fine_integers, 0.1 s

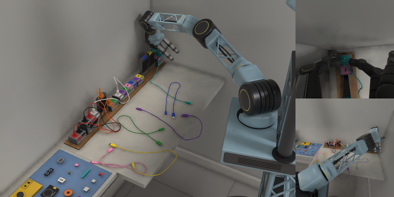R 690 -765 922, -13 -39 -91, -92 38 -3, 20, tips 0 -23 158, 30 125 157, 0 20 160, -30 125 157. Base. Camera 116 1435 2290, 22 -76 -61, -96 -27 -2
68984,-76545,92169,15451,-23214,3629,1977,0,-2284,15841,3034,12478,15683,0,2024,16012,-3034,12468,15706,0,0,0

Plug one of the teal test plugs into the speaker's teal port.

68967,-76473,92434,15450,-23220,3630,1887,0,-2189,15791,3034,12454,15717,0,1983,15979,-3034,12459,15718,7,-1,0
